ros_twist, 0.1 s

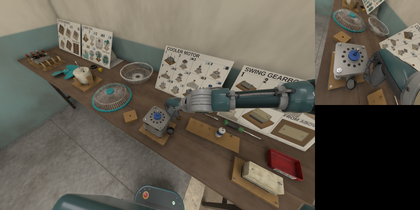R 451 21 112, -7 12 -99, 79 61 1, 0, tips 17 37 105, 19 56 108, 6 45 63, -10 43 56, -22 42 51. Base. Camera 130 14 564, 63 13 -76, 20 -98 0

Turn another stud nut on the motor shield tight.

twist: {linear: {x: -0.010, y: -0.007, z: 0.009}, angular: {x: -0.10, y: 0.21, z: -1.97}}
gripper: {position: 0.000}
thumb: {thumb_x: 0.000, thumb_y: 0.000, thumb_z: 0.000}
index: {index_x: 0.000, index_y: 0.000, index_z: 0.000}
middle: {middle_x: 0.000, middle_y: 0.000, middle_z: 0.000}
ring: {ring_x: 0.000, ring_y: 0.000, ring_z: 0.000}
little: {little_x: 0.000, little_y: 0.000, little_z: 0.000}
cmd_vel: {linear: {x: 0.000, y: 0.000}, angular: {z: 0.00}}
